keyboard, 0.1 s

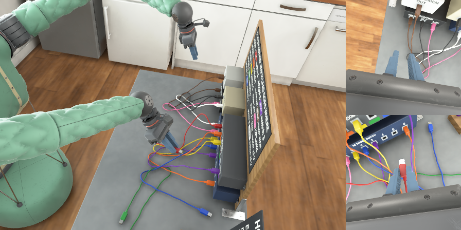R 66 777 577, 60 76 -26, -39 -1 -92, 14. L 160 689 1050, 39 92 -6, -16 0 -99, 22. Camera 902, 6 72 69, 100 -8 0

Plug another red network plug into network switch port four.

R> d16 f5 s1 q4 x14
